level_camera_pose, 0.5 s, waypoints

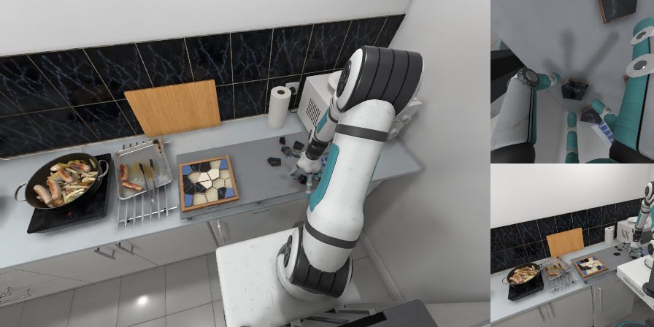R 268 788 504, -1 100 0, 96 1 28, 71, tips 0 -43 147, 113 -37 129, 26 35 147, -26 35 147, -110 -36 132. Base. Camera 898, 0 81 59, 100 0 0
R567697376499600500596501528071t500500500i500500500m500500500r500500500l500500500 B500500500

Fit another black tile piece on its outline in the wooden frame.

R569698376500600500596500529071i500500501l497499496
